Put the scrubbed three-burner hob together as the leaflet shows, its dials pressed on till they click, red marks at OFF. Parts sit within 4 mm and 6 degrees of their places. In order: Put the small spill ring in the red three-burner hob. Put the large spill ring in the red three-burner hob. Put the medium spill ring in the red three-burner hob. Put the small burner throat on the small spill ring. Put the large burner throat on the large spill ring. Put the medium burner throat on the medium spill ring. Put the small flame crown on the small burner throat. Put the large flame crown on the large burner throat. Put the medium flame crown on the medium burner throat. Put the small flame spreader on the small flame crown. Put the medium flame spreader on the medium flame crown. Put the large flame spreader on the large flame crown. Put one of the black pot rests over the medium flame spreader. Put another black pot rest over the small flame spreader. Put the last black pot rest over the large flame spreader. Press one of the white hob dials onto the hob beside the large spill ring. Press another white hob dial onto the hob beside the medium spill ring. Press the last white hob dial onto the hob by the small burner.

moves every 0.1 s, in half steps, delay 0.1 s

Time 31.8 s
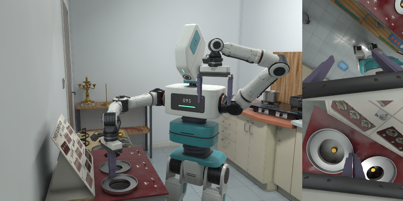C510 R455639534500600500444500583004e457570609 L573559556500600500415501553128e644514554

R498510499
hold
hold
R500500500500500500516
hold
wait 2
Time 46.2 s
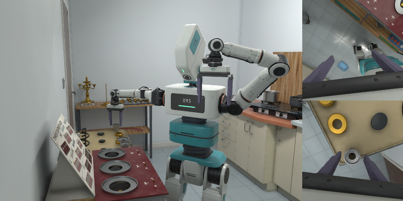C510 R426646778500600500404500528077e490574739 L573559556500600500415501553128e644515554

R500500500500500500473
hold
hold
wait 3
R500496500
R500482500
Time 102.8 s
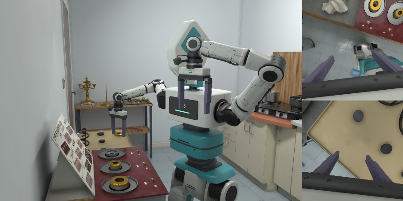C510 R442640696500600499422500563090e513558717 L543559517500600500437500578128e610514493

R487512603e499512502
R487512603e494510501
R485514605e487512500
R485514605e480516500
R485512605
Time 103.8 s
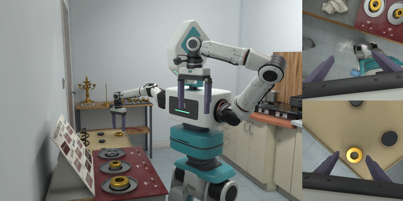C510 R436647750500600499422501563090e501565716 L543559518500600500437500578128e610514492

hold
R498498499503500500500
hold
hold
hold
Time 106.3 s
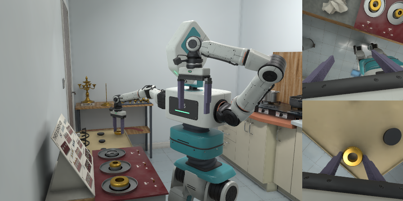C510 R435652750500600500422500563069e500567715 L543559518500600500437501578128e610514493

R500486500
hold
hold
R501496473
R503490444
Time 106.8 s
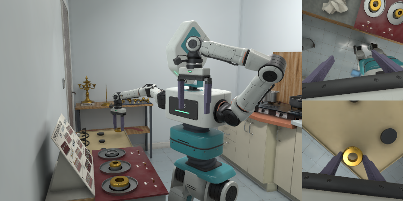C510 R436648751500600500422500563069e500565716 L543559518500600500437501578128e610514493

R505486421e537488508
R506486404
R506486394
R506484394
R506484394e510490500
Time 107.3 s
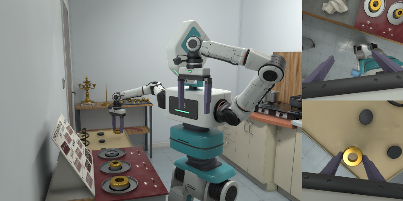C510 R437645728500600501422499563069e510561717 L543559518500600500437501578128e610514492

R506486394e503496500
R506486394e496498499
R506484394
R504484392
R506486394
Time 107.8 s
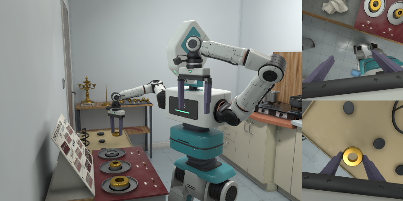C510 R438641699500600501422499563069e510558717 L543559518500600499437501578128e610514493

R506486394
R506484394e456512492
R506484394e452516491
R505484395e444512485
R505486395e435514480
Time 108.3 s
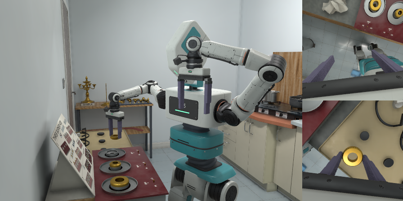C510 R440636670500600501422499563069e499560715 L543559517500600499437501578128e610514493

R506486394e428520475
R506486394e423520466
R506488394
R506488394
R506490394
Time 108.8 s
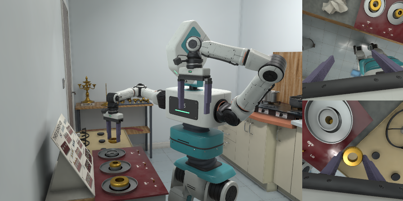C510 R442632638500600501422500563069e474566703 L543559517500600500437501578128e610514493

R506494394
R505498398
R504498412
R503500434
R502500464
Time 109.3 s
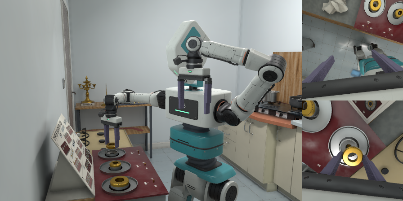C510 R443631612500600501422500563069e456573683 L543559517500600499437501578128e610514493

hold
hold
hold
R502514501
R502528501
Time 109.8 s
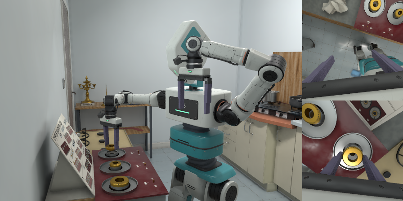C510 R443631609500600500422500563069e455573682 L543559518500600499437501578128e610514493

R499530502
R499522502
R500510500
hold
R500500500
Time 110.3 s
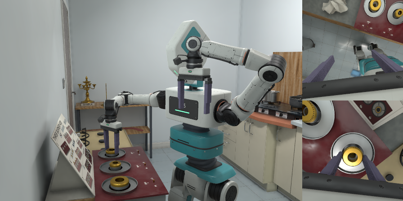C510 R443637609500600500422500563069e455574683 L543559517500600500437501578128e610514493

hold
R500500500500500500519
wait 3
R500498500
R500478500
R499458502500500500471
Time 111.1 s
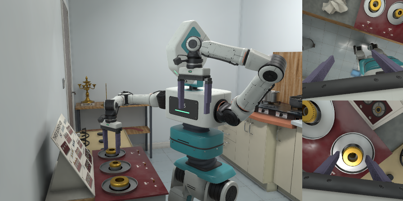C510 R443637609500600500422500563088e455574683 L543559517500600500437501578128e610514493

R495452514
R487460533
R477478560
R468498581
R465510592
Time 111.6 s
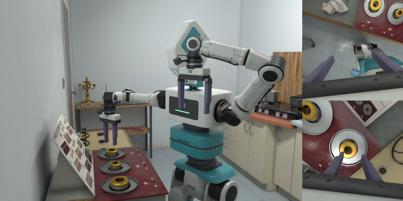C510 R440627616500600500422500563059e459571688 L543559517500600500437500578128e610514492

R464516593
R464524590
R465530589
R466538587e543488533
R466544584e535492524
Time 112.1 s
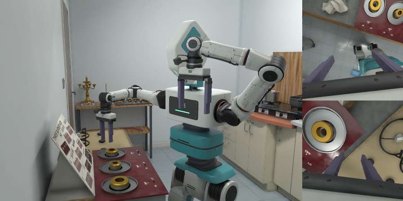C510 R431633641501600500422500563059e474566703 L543559517500600500437500578128e610514492

R465548582e528494519
R468548578e522496514
R475542566
R481530548
R491516526
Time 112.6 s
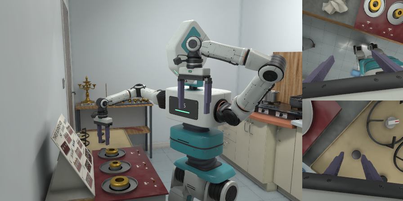C510 R422645663501600500422501563059e481564707 L543559518500600500437500578128e610514492

hold
R500500500
hold
R500504500
R500520500
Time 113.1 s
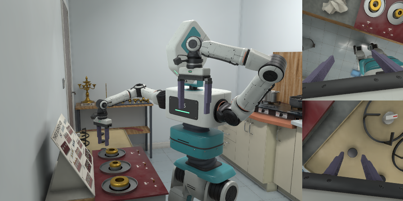C510 R421647666500600500422500563059e481564708 L543559517500600500437501578128e610514492

R500538497
R500542497
R500534500
R502518501
hold
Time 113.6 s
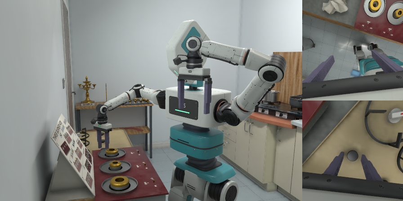C510 R421656666500600500422500563059e479565706 L543559517500600500437501578128e610514492

R500500500
R500500500500500500474
hold
hold
hold
hold
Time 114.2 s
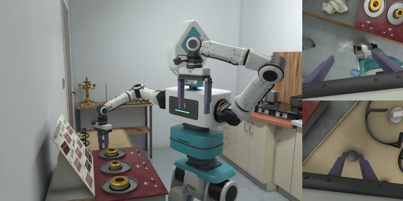C510 R421656666500600500422500563039e479564706 L543559517500600500437501578128e610514492

hold
R498496499500500500495
R498482499
R500468500
R502460501
R500462500
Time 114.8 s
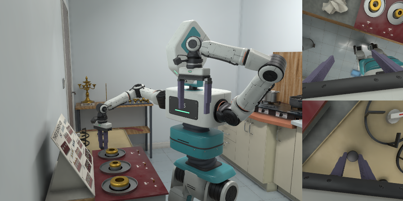C510 R421653666500600500422500563038e480564707 L543559517500600500437501578128e610514492

R500478500
hold
hold
R507488478
R516474449
